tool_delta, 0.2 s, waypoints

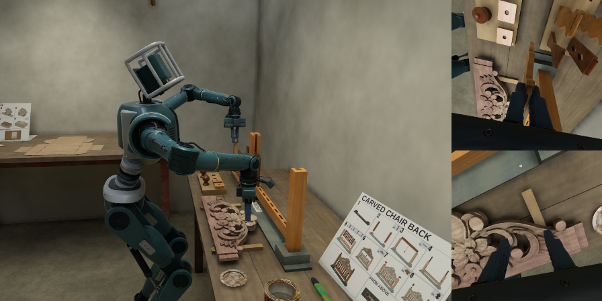R 96 579 1182, 1 100 0, -1 0 -100, 50. L 59 431 1755, 5 97 -25, 98 0 18, 9. Base. Camera 1419, 1 27 96, 100 -2 0

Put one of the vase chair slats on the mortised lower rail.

R500500500500500500500 L440501504500500500491
